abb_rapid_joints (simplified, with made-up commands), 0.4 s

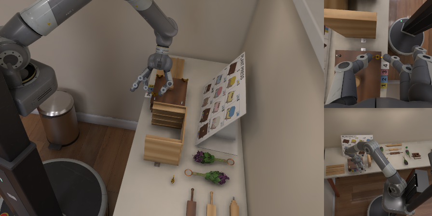R joints 37 52 5 87 -48 75 -144, 449 -366 130, -46 -11 -88, -29 96 4, 29, tips 0 -28 175, 30 99 175, 0 24 178, -30 95 176. Torso joints 856. Base. Camera -440 -749 1006, 65 25 -71, 43 -90 9
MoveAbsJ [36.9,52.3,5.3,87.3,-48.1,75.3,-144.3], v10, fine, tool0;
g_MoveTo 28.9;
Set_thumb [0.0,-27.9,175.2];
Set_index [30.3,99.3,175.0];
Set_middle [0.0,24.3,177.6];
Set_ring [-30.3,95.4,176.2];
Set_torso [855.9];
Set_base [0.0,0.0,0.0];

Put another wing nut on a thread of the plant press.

MoveAbsJ [36.9,53.3,5.3,86.9,-47.9,74.7,-143.6], v30, fine, tool0;
g_MoveTo 14.2;
Set_thumb [0.0,-14.8,171.4];
Set_index [30.3,99.2,175.0];
Set_middle [0.0,3.3,170.4];
Set_ring [-30.3,96.0,175.7];
